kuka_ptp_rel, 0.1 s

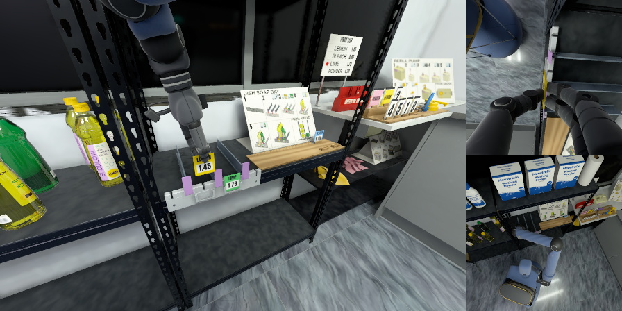R joints 149 -2 -101 108 -70 46 160, 493 200 140, 15 -14 -98, 78 63 3, 0, tips 0 -10 177, 15 10 178, -15 10 178. Torso joints 265. Base. Head 14 29. Camera 141 22 348, 85 22 -48, 25 -97 0

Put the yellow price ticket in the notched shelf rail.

PTP_REL {A1 -0.89, A2 -0.26, A3 -0.19, A4 0.63, A5 0.74, A6 -1.09, A7 1.03}
